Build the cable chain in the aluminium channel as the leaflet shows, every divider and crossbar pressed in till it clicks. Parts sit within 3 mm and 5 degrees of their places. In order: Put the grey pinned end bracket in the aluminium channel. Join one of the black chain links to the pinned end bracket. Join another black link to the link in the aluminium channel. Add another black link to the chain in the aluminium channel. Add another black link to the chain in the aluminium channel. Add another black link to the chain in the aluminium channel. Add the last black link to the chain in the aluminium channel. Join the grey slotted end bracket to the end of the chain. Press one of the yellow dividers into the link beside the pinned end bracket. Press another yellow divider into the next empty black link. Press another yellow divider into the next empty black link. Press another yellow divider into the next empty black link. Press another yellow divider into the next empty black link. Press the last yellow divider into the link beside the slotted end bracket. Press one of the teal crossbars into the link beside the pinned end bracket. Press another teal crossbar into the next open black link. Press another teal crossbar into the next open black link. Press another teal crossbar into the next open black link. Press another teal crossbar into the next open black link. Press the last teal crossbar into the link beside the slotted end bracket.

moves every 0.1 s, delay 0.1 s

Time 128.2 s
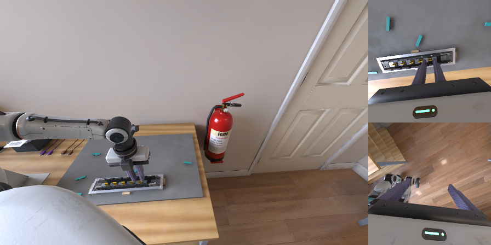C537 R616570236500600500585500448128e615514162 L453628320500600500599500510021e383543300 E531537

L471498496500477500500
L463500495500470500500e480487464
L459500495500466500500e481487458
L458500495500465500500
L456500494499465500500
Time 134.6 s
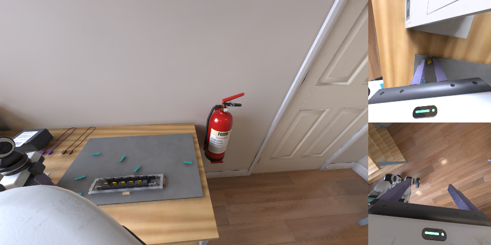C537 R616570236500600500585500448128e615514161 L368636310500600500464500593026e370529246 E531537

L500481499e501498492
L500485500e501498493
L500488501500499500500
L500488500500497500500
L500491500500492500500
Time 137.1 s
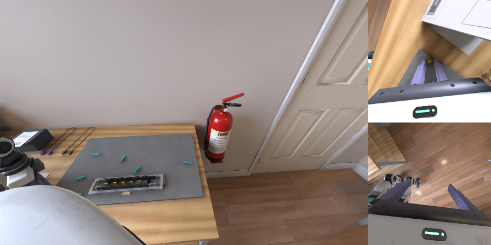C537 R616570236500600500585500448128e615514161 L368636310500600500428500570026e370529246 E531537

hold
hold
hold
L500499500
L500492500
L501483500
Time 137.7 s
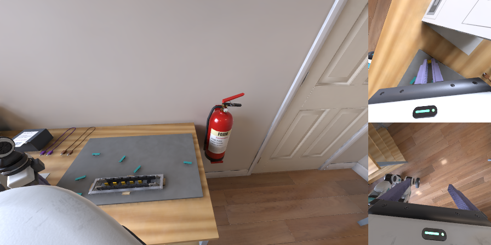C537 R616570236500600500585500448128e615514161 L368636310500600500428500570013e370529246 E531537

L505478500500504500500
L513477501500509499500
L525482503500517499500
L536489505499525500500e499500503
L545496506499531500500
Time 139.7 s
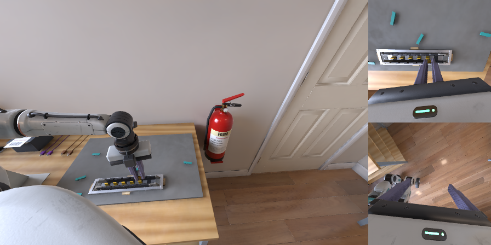C537 R616570236500600500585500448128e615514161 L458625321500600500598500518013e386544303 E531537

L508507501
hold
hold
hold
L500506500
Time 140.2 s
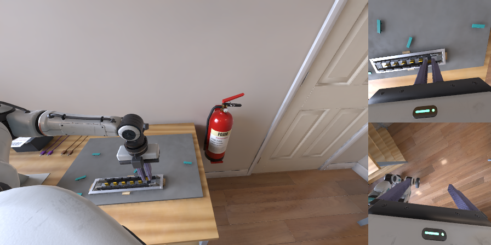C537 R616570236500600500585500448128e615514162 L462627321500600500600500508013e390547308 E531537

L500512500
L500513500500501500500
L500511500
L500508500
L500506500
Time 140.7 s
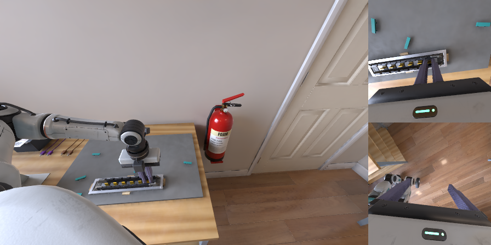C537 R616570236500600500585500448128e615514161 L462633321500600500600500507013e390548308 E531537

L500506500
L500505500
L500507500
L500509500
hold
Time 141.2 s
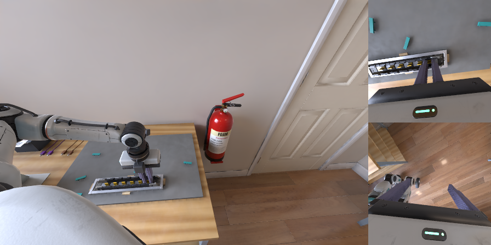C537 R616571236500600500585500448128e615514162 L462635322500600500600500507013e391549309 E531537

hold
L500505500
L500502500
L500501500
L500500500500500500510
L500500500500500500508
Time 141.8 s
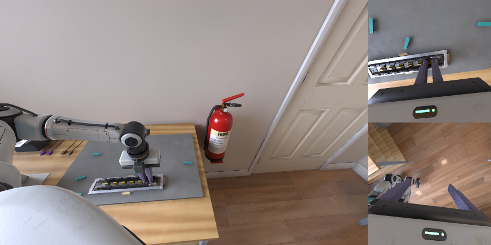C537 R616571236500600500585500448128e615514162 L462634321500600500600500507013e391548308 E531537

hold
hold
L500498500
L500490500
L499482501
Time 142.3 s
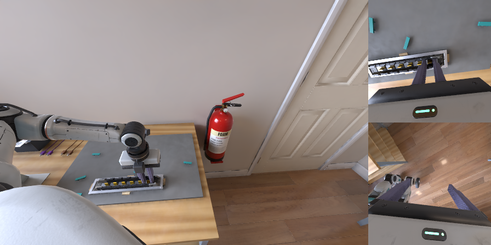C537 R616570236500600500585500448128e615514161 L462634321500600500600500507021e391548308 E531537

L496482504500504500500
L491486509500509500503
L482492517500517500500
L474497524500524500500
L471500527500527500500
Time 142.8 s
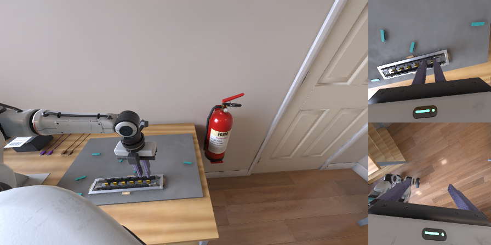C537 R616570236500600500585500448128e615514161 L458626326500600500600500492021e387545305 E531537

L473501527500527500500
L479505520500521500500
L487509512500513501500
L494507506
hold
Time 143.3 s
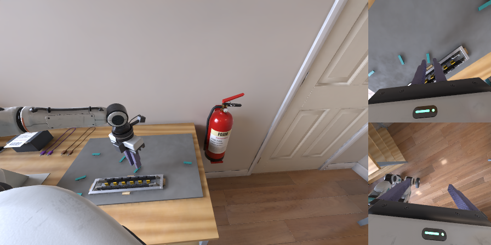C537 R616570236500600500585500448128e615514161 L446628337501600499589499454024e383543300 E531537

L500500500501500500500
hold
hold
hold
L500506500
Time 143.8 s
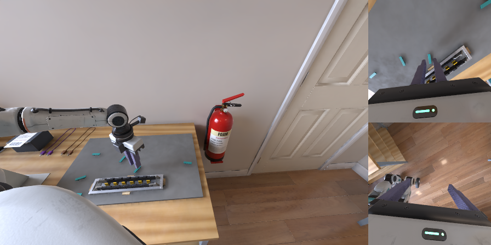C537 R616570236500600500585500448128e615514161 L445629338500600500588500452024e383543300 E531537

L500513500500501500500
L500516499
L500514499
L500510500
L500507500
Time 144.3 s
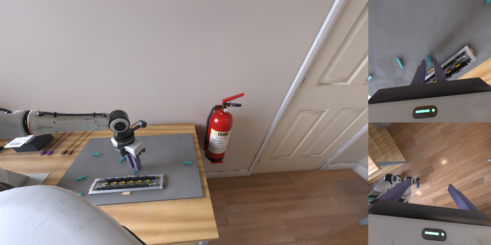C537 R616570236500600500585500448128e615514161 L445635338500600500587500451024e384544301 E531537

L500505501
L500503501500500500476
L500501500
hold
hold
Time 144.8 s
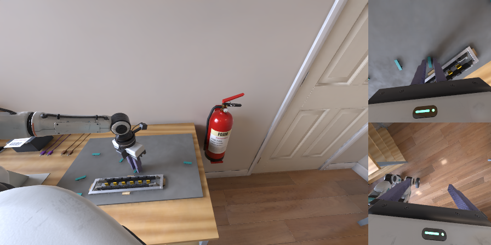C537 R616570236500600500585500448128e615514161 L445637338500600500587500451024e384544301 E531537

hold
hold
L500498500
L500491500
L499484499500499500500
L496478497499497499500
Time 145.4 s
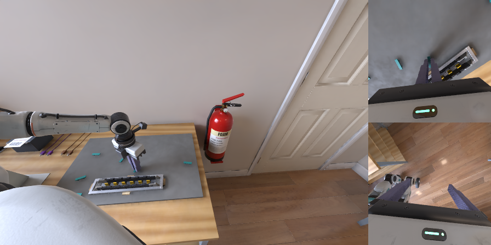C537 R616570236500600500585500448128e615514161 L445636338500600500587500451009e384544301 E531537

L491477492498494497500
L483482486498489494500
L475489479497483492500e477485459
L468495474496479490500
L465499473497477489500
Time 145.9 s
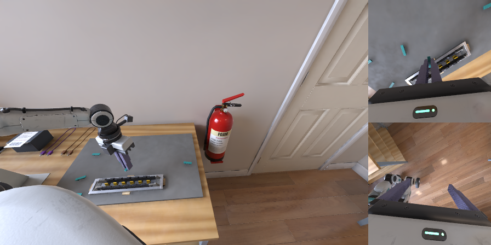C537 R616571236500600500585500448128e615514161 L439626333506600498593494464009e376537288 E531537

L466503474498478490500
L472506478499481491500
L480509485499487494500
L487510491500492496500
L494507496500496499500
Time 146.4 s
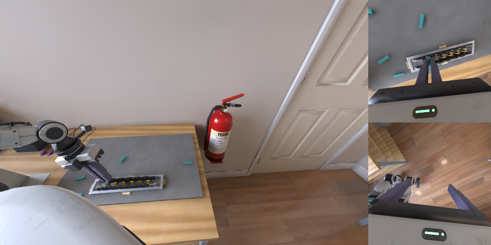C537 R616571236500600500585500448128e615514162 L422627320525597501597475502009e369529261 E531537

L498502499
hold
hold
L500504500
L500507500500500499500
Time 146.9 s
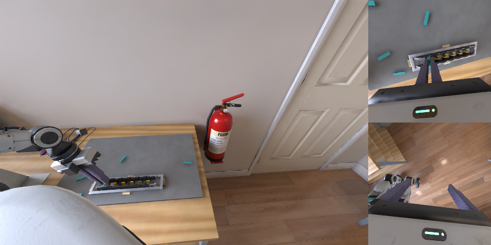C537 R616571236500600500585500448128e615514161 L420630318527596502596473507009e369529259 E531537

L499505500
hold
L498500500
L497500500500500502500
L498501500499500508500
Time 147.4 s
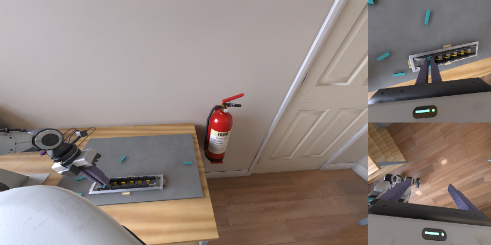C537 R616571236500600500585500448128e615514161 L419631318528596502596472507009e369529260 E531537

L499502500498500515500e502500520
L499502500498500518500
L499502500499500517500
L500502500500500510500
L500502500
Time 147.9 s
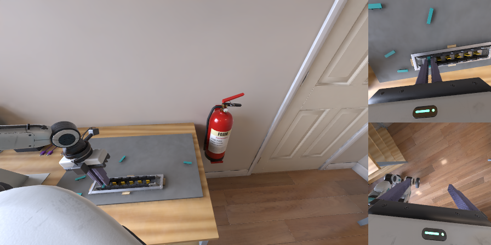C537 R616570236500600500585500448128e615514161 L419631318503600500600497508009e371529270 E531537

L500503500
L501503500
hold
hold
L501506500
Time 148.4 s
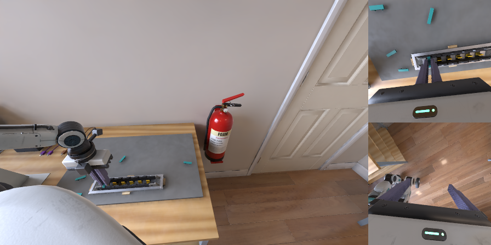C537 R616570236500600500585500448128e615514162 L419632318500600500600500508009e371530272 E531537

L501508500
L500508500
L500508500
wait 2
L500505500
L500502500
L500501500
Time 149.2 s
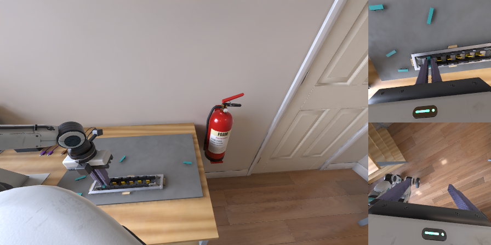C537 R616571236500600500585500448128e615514162 L419632318500600500600500508009e371530272 E531537

L500500500500500500510
L500500500500500500509
hold
hold
L501499500
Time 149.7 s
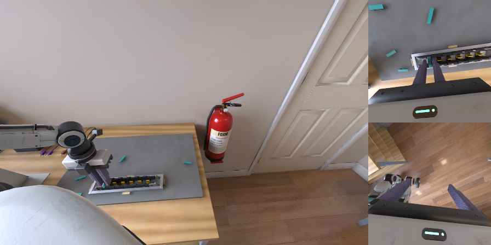C537 R616570236500600500585500448128e615514161 L419632318500600500600500508018e371529272 E531537

L501491500
L500483501500501500500
L500486505500502500500
L501493512500504500506
L502498524500508500500
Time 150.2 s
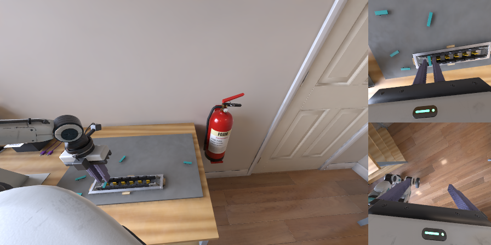C537 R616570236500600500585500448128e615514162 L419627319500600500600500506018e371529270 E531537

L503500535500512500500
L504501543500515500500
L504501547500517500500
L504500545500516500500
L503501539501514501500
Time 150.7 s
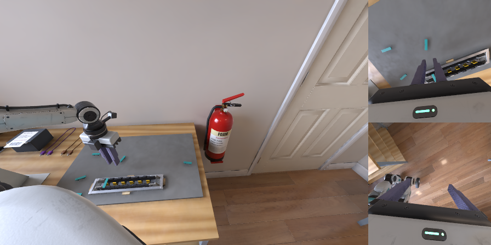C537 R616570236500600500585500448128e615514161 L421626339501600499598499482024e375535284 E531537

L502505527501510501500
L501508517501505500500
L500506508501502500500
hold
hold
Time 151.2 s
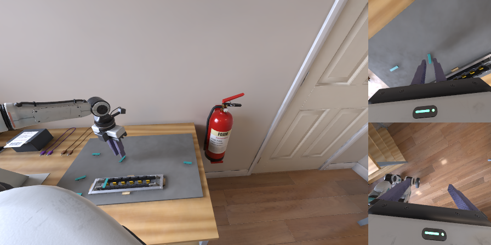C537 R616570236500600500585500448128e615514161 L422629352500600500594500467024e379540294 E531537

hold
hold
L500507500
L501514500
L501516500
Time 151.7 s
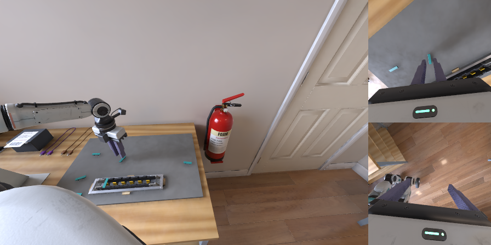C537 R616570236500600500585500448128e615514162 L422630352500600500594500467024e379540294 E531537

L500514500
L500511500
L500507500
L500504500
L500502500500500500476
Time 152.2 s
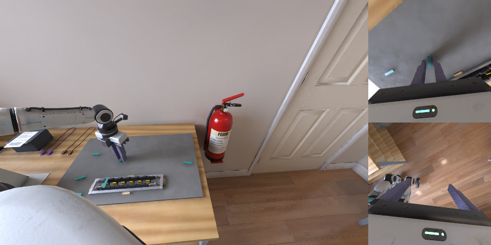C537 R616570236500600500585500448128e615514161 L422637352500600500594500467024e380541296 E531537

L500501500
hold
hold
hold
hold
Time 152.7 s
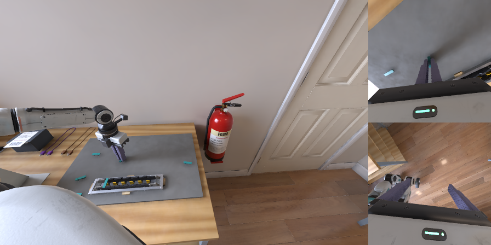C537 R616570236500600500585500448128e615514161 L422637352500600500594500467009e381541296 E531537

L500499500
L500491500
L500483499
L501478495499498499500
L502477488499496497500
L504482477498492494500
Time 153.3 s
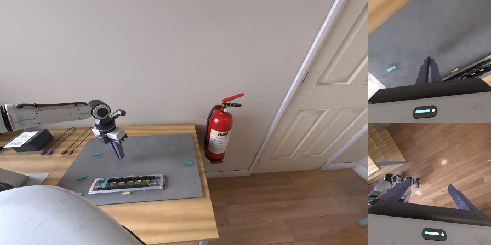C537 R616570236500600500585500448128e615514161 L423629350501600500595499469009e379539294 E531537

L506489465498488492500e486490471
L508495457498485490500
L509499453498483488500
L508503455498484489500
L507506462499487490500
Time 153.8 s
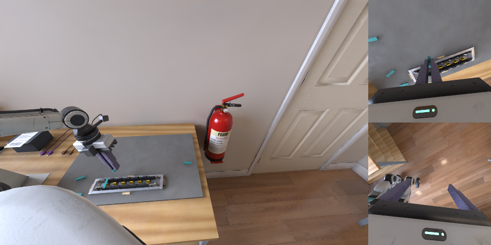C537 R616571236500600500585500448128e615514162 L426626329518598500598482494009e372533276 E531537

L505509474499491493500
L503510484499494496500
L501507493
L500502498500499499500
hold
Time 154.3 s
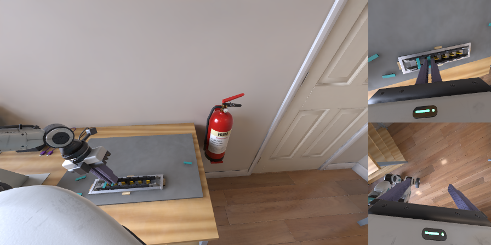C537 R616571236500600500585500448128e615514161 L428630319527596502596473507009e370528265 E531537

hold
L500504500
L499507500
L498505500
L497502500500501502500
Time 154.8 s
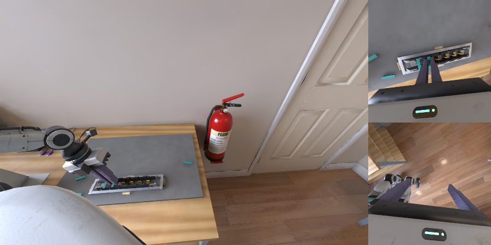C537 R616571236500600500585500448128e615514161 L428631319528596502596472507009e370528266 E531537

L498501499499501508500
L499501499499500515500
L499502500498500518500
L500501500499500517500
L500501500500500510500
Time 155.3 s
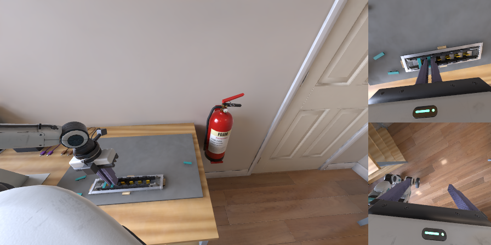C537 R616571236500600500585500448128e615514161 L427632319506600500600494507009e372530274 E531537

L500502501500500503500
L501502500
L501503500
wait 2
L501506500
L501509500
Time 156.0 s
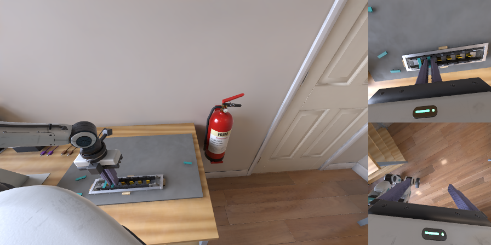C537 R616571236500600500585500448128e615514162 L428632319500600500600500507009e373532279 E531537

hold
hold
hold
L500505500
L500502500
L500501500
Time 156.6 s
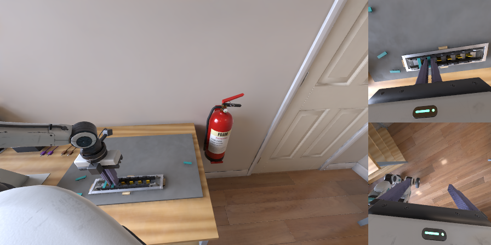C537 R616571236500600500585500448128e615514162 L428632319500600500600500507009e373532280 E531537

L501501500500500500510
L501500500500500500509
hold
hold
hold
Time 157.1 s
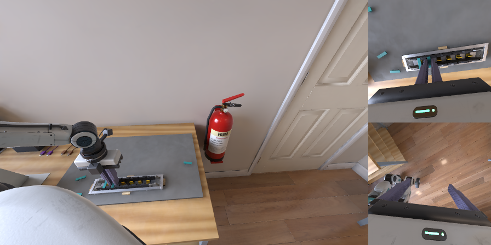C537 R616571236500600500585500448128e615514161 L428632319500600500600500507018e373532280 E531537

hold
L500499500
L500491500e498501494
L499483500500499500500
L496486499500496500500
L492493498500491500506
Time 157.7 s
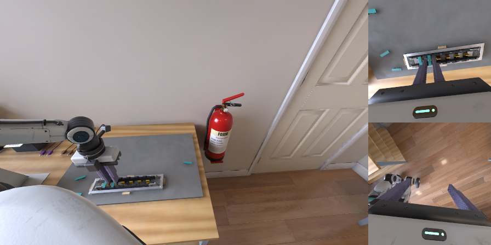C537 R616570236500600500585500448128e615514162 L427627319500600500600500509018e372531277 E531537

L486498496500483500500
L479500494500474500500
L473500493500467500500e495492473
L469500492500464500500
L468500492500463500500
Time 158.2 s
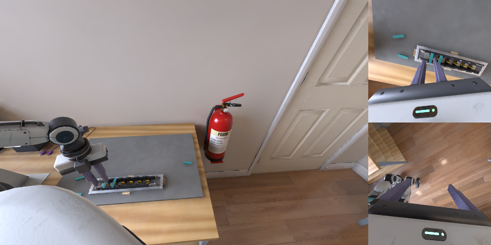C537 R616570236500600500585500448128e615514161 L418626316500600500589500545024e371527267 E531537

L468500491500462500500
L468500491500462500500e501494475
L469500492500463500500e501497477
L472501493500466500500e501497480
L476502494500471500500e501497484
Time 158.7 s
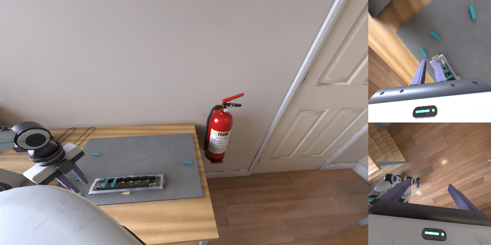C537 R616570236500600500585500448128e615514161 L399626311500600500530500595024e370523253 E531537

L483505495500480500500
L490507497500488500500
L495505499500494501500
hold
hold
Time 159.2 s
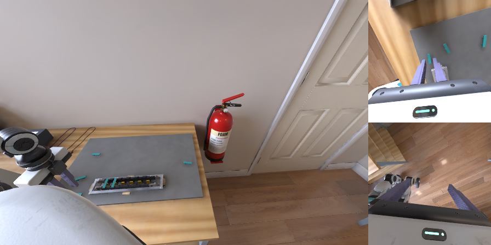C537 R616570236500600500585500448128e615514161 L393629309500600500502500600024e371523248 E531537

hold
L501507500
L500514500499501499500
L500516500
L500514500500500500500
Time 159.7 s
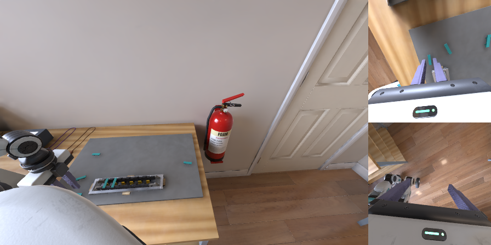C537 R616571236500600500585500448128e615514161 L392632309500600500503500600024e370523250 E531537

L500510500
L500507500
L500505500
L500502500500500500476
hold
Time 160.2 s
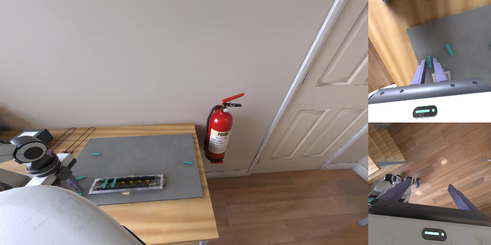C537 R616571236500600500585500448128e615514161 L393637309500600499503501600024e370525254 E531537

L500500500
hold
hold
hold
L500499500
L500492500
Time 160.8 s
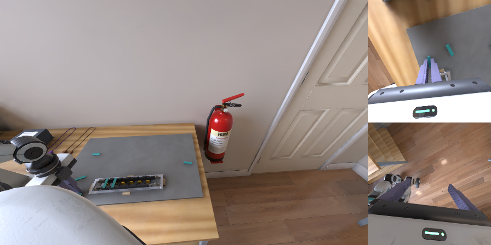C537 R616571236500600500585500448128e615514161 L393637309500600499503501600009e370525254 E531537

L501483500e501497489
L504478501501504500500e501497486
L509477503502509500500
L518483505503518499500
L526489507504526499500
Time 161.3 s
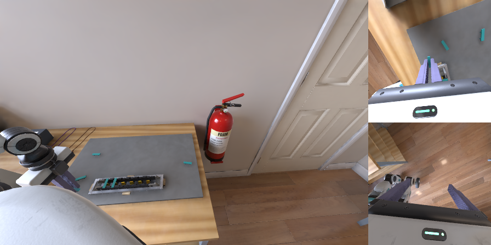C537 R616571236500600500585500448128e615514162 L395628310500600501510499600009e371523249 E531537

L533495510506532498500
L538499510506536497500e497507507
L540500510506538495500
L540500510506538494500
L540499509505538494500
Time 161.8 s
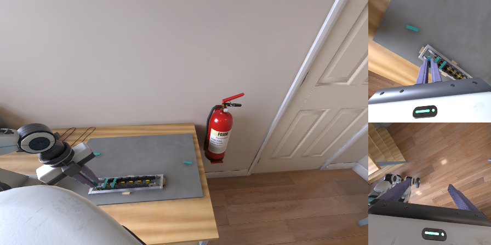C537 R616570236500600500585500448128e615514161 L415625315510599510570486570009e370524252 E531537

L540500508504537494500
L536503507503534494500e500512526
L530507506502529494500e502514527
L522509504501520496500e501511521
L513510502500512497500
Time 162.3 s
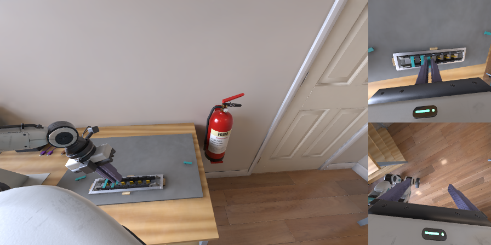C537 R616570236500600500585500448128e615514161 L433627319525597505595475518009e370530266 E531537

L506506501500506499500
hold
hold
hold
hold
L499503500
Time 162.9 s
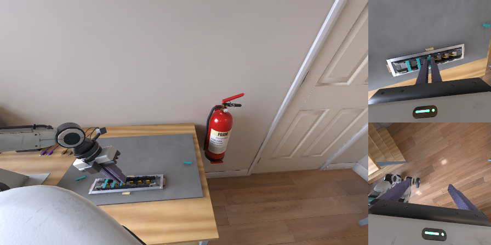C537 R616571236500600500585500448128e615514161 L437629319527596502596473507009e370532270 E531537

L499506500
L498505500
L497502500500500501500
L498501499499500507500
L499501499499500515500
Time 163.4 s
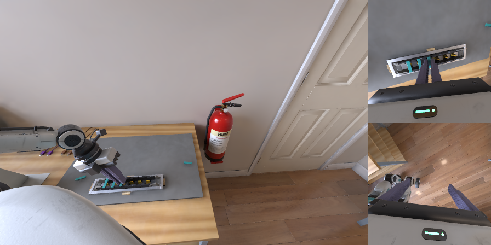C537 R616571236500600500585500448128e615514161 L436631319527596502596473507009e371532271 E531537

L499502499498500518500
L499502500499500517500
L500502500500500510500
L500502500
L500502500
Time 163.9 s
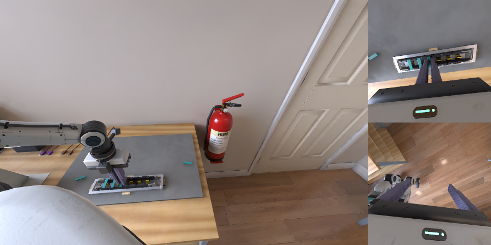C537 R616571236500600500585500448128e615514161 L436632319500600500600500507009e375536285 E531537

L501503500499500500500
hold
hold
L500506500
L500508500
